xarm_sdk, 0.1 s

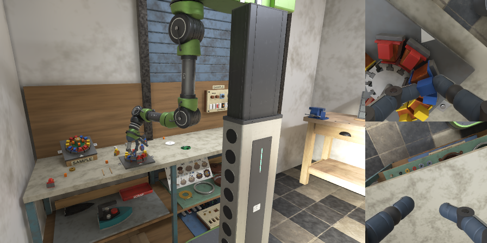R 268 -478 298, 0 0 -100, 24 97 0, 66, tips 0 -21 146, 12 104 128, -12 21 147. L 371 406 74, 5 -2 -100, -52 85 -4, 56, tips 0 15 145, 12 -104 128, -12 -12 144. Base. Camera -701 689 519, 85 -48 -23, -50 -87 -1
right.set_servo_cartesian([267.7, -478.0, 297.8, 179.7, 0.1, 165.9])
right.set_gripper_position(448)
right.move_thumb(0.0, -21.2, 145.6)
right.move_index(11.5, 103.7, 128.1)
right.move_middle(-11.5, 21.0, 147.0)
left.set_servo_cartesian([371.4, 405.8, 74.3, -177.7, 1.8, -148.3])
left.set_gripper_position(376)
left.move_thumb(0.0, 15.1, 144.8)
left.move_index(11.5, -103.7, 128.0)
left.move_middle(-11.5, -12.0, 143.6)
base.move(0.0, 0.0, 0.0)

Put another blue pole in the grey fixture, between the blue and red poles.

right.set_servo_cartesian([267.7, -478.1, 297.7, 179.7, 0.1, 165.9])
right.set_gripper_position(443)
right.move_thumb(0.0, -21.4, 145.8)
right.move_index(11.5, 104.0, 128.4)
right.move_middle(-11.5, 20.9, 147.0)
left.set_servo_cartesian([371.3, 405.9, 66.8, -177.7, 1.6, -148.3])
left.set_gripper_position(276)
left.move_thumb(0.0, 4.8, 140.5)
left.move_index(11.5, -102.9, 128.6)
left.move_middle(-11.5, 0.5, 138.2)
base.move(0.0, 0.1, 0.0)
